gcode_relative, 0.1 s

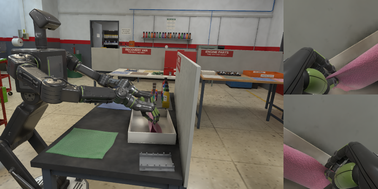R 710 -153 96, 36 14 -92, 92 10 38, 0, tips 17 44 122, 22 59 125, 4 59 124, -12 54 121, -27 56 109. L 682 53 89, 39 -5 -92, -92 -12 -38, 0, tips 17 -39 124, 23 -53 126, 2 -49 125, -12 -46 122, -28 -86 110. Base. Camera 755 -1086 481, -11 96 -25, 99 12 4

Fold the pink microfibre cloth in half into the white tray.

T1 G91 G1 X-5.1 Y-0.4 Z-2.5 A0.0 B-0.1 C-0.4 S0.0
T2 G91 G1 X-4.7 Y-0.4 Z-2.6 A0.0 B0.0 C-0.2 S0.0
